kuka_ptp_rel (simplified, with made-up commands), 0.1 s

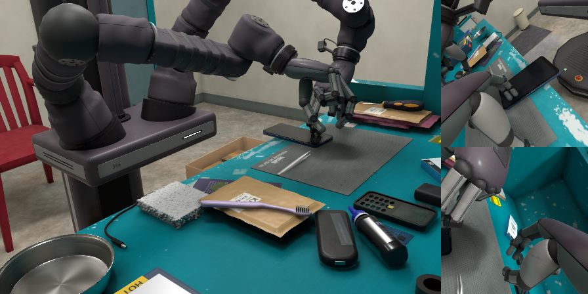R joints 16 59 59 115 -133 63 64, 646 82 846, 44 -19 -88, 74 63 23, 20, tips 15 24 139, 23 59 141, 6 60 141, -9 32 71, -22 32 63. L joints -3 29 -10 92 20 64 -109, 553 240 789, 1 7 -100, 7 100 7, 86, tips 15 9 140, 24 -93 140, 6 -92 140, -9 -32 70, -22 -31 62. Torso joints 361. Camera 1054 -662 1136, -65 67 -37, 73 68 -7

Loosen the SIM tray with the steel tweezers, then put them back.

R: PTP_REL {A1 0.76, A2 -0.17, A3 1.07, A4 0.77, A5 1.92, A6 1.12, A7 2.62}
R: GRIP(20.8)
L: GRIP(87.5)
